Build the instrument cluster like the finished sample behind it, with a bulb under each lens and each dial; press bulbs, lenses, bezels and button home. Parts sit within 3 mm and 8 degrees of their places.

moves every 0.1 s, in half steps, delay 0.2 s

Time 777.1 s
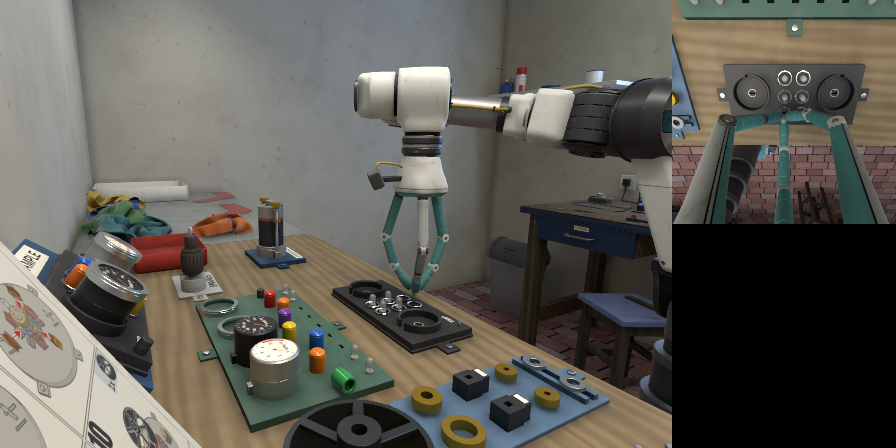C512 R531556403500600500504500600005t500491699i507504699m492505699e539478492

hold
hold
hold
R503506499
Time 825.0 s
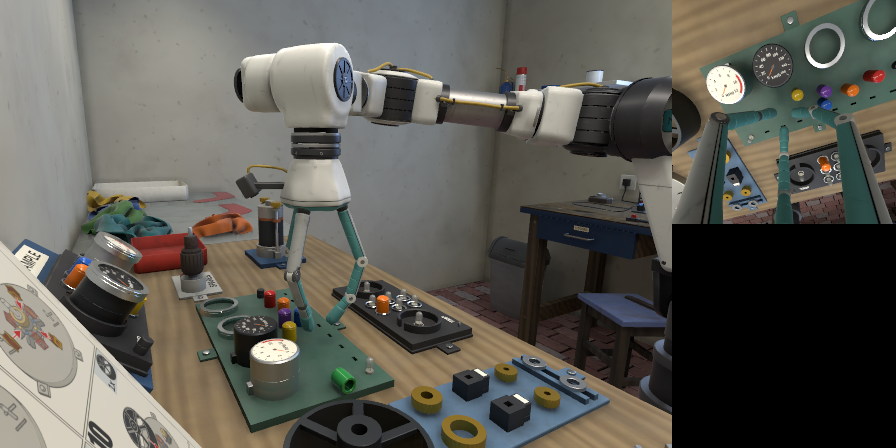C512 R492555372500600500537500593027t500481700i517510700m483510700e526478455

R475482570500496500500
R475490570500494500500
R479500559
R489510537
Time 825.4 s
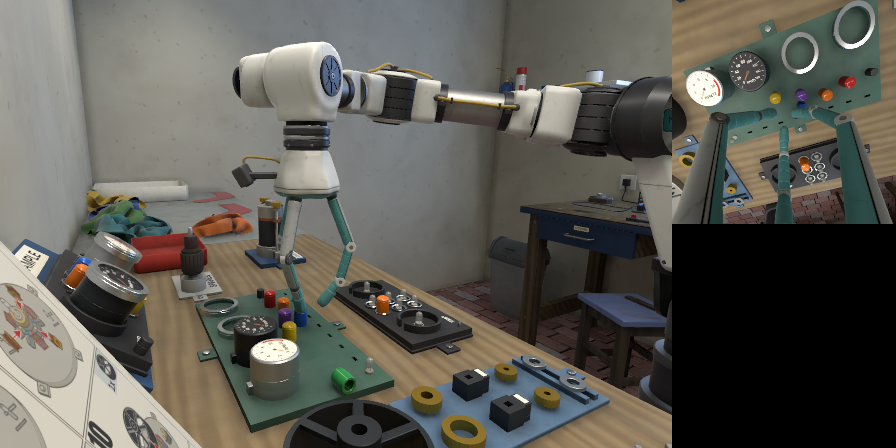C512 R488552383500600500535500594027t500481700i517510700m483510700e527477464

R495514517
R500512504
R503510499
hold
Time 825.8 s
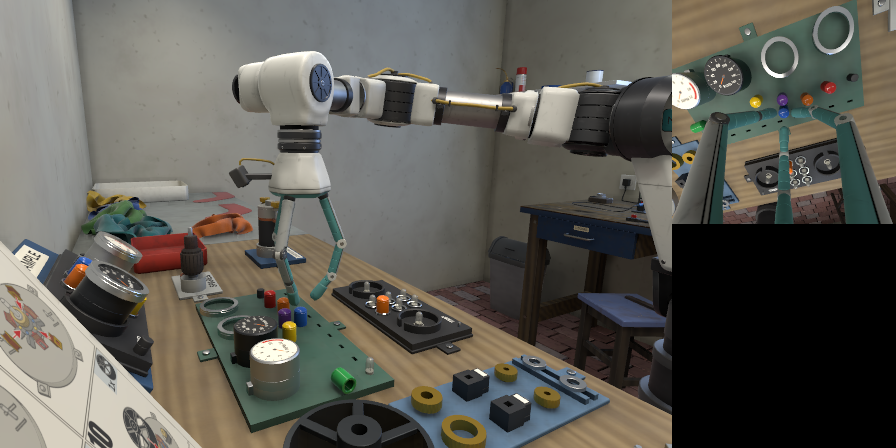C512 R486555388500600500534500594027t500481700i517510700m483510700e528478467

hold
hold
R503510499
R503522499
R503528499
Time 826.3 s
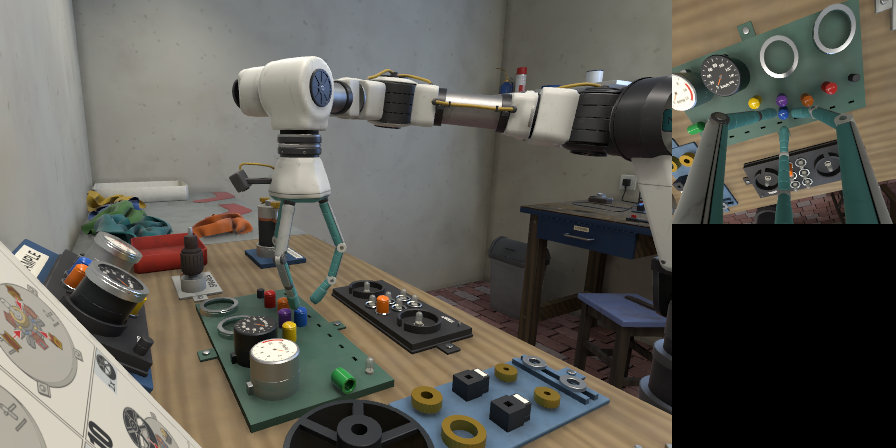C512 R486555388500600500534500594027t500481700i517510700m483510700e528479467

R501524498
R503516499
R503510499
hold
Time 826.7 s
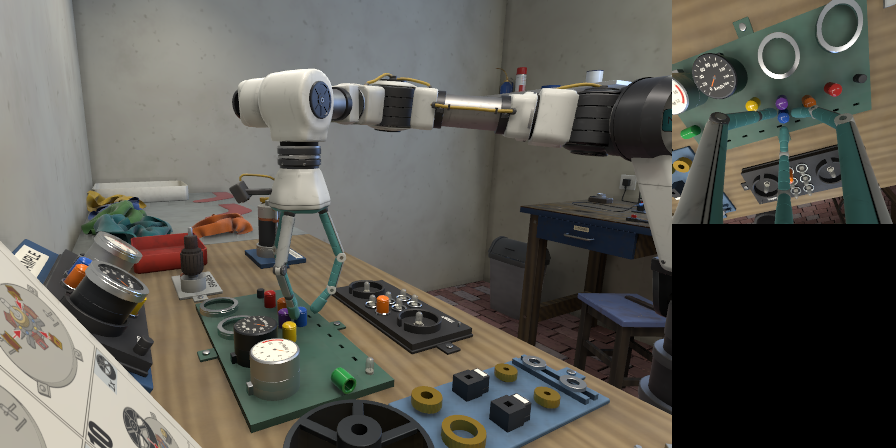C512 R486560388500600500534500594027t500481700i517510700m483510700e528481467

hold
hold
Rt500503500i497498500m504498500
Rt500505500i495497500m506497500
Rt500505500i495497500
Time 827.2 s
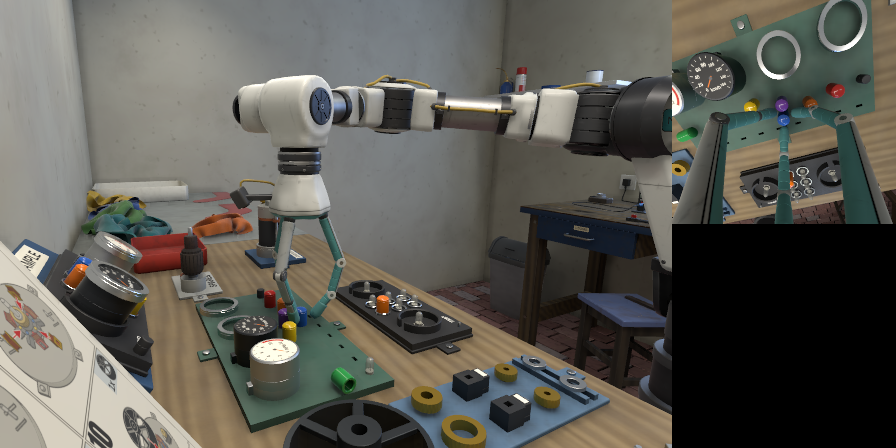C512 R486561388500600500534500594026t500481700i517510700m483510700e528481467

Rt500505500i495497500m506496500
Rt500501499i498499499m502498499
Rt500505498i493496497m508495497
Rt500506497i492495496m508495496
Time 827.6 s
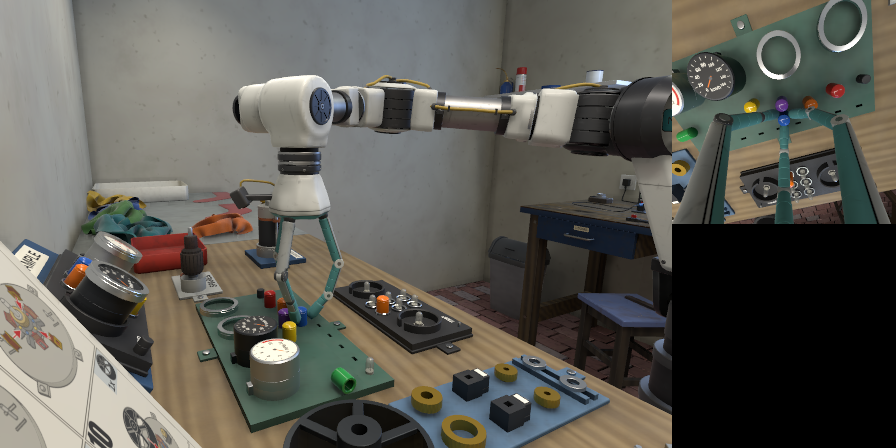C512 R486561388500600500534500594016t500485700i513507700m488507701e528481467

R503490499t500506498
R504480500
R514468504i493496498
R528464512i493497498
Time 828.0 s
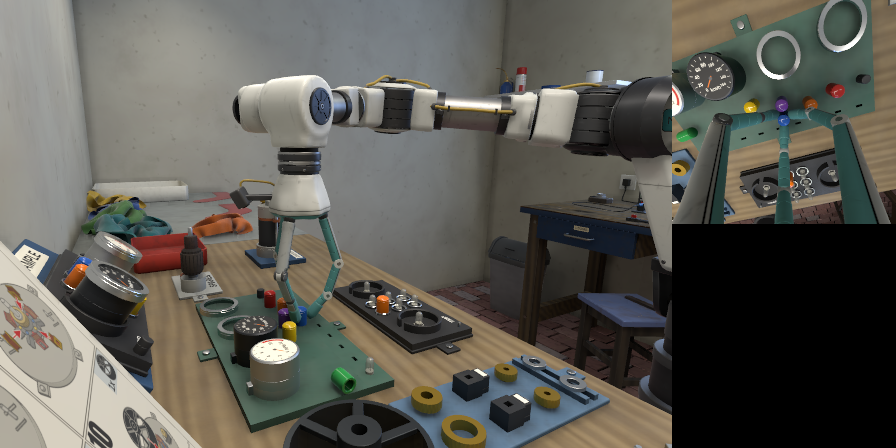C512 R486561388500600500534500594015t500486699i512506699m489507700e528481467

R555460528
R582458542
R602464552e532480579
R607472554
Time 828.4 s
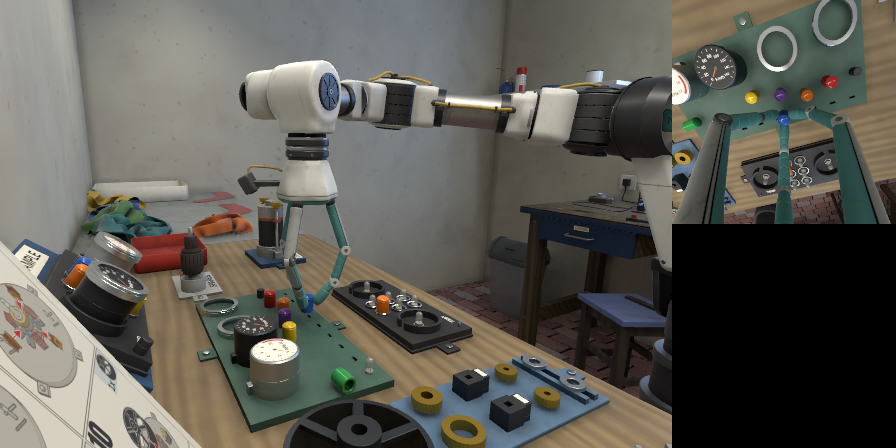C512 R491555391499600500534500594015t500486699i512507699m489507700e530478474

R596484550
R577494539
R552504526
R531512513
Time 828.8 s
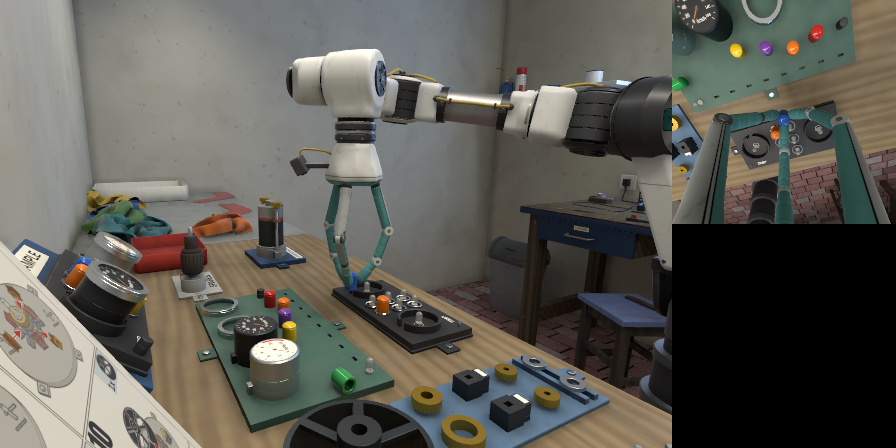C512 R509550400499600500534501594015t500486699i512507699m489507700e536476486

R515514504
R506512501
R503506499501500498500
hold
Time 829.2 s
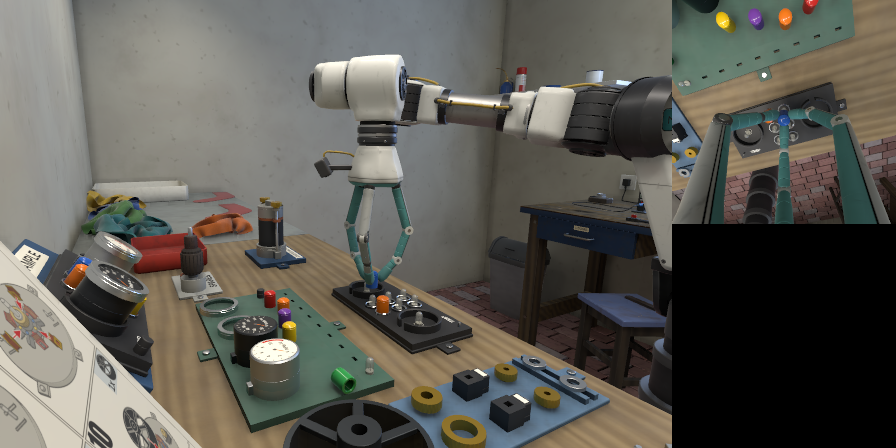C512 R514552403499600500534500594015t500486699i512507699m489507700e537477488

hold
hold
R503504499
R503514499
